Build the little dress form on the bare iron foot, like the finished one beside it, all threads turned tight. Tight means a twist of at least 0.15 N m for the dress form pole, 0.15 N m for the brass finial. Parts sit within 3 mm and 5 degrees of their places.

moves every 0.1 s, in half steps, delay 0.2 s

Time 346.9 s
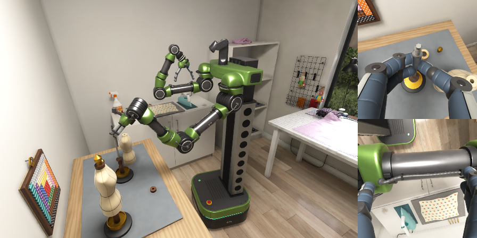C526 R507580598500600500402500478126t500425646i512574647m488574647e457603588 L410613446429570498498501600000t500508643i512493645m488491645e500638457

hold
Lt500479488i500517491m500519491
L504496499500492500500t500493497i500506498m500507498
L503496503500472500500t500501500i500499500m500499500
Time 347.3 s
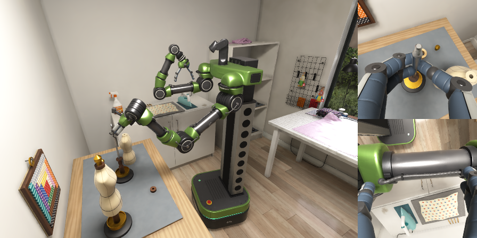C526 R507580598500600500402500478126t500425646i512574647m488574647e457603588 L410613446429571501502500600000t500508643i512493645m488491645e500637456

L501498504500446500500t500502500i500498500m500498500
L499498510500418500500t500502499i500497499m500496500
L499498510500396500500t500501499
L496496511501388503500m500499500
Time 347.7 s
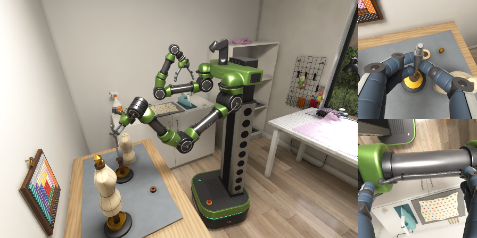C526 R507580598500600500402500478126t500425646i512574647m488574647e457603588 L410613446432571484478501597005t500512644i512490646m488489645e500641461

L494496511499386502500
L495496509499386502500
L494498506497386501500
L494498506497382501500
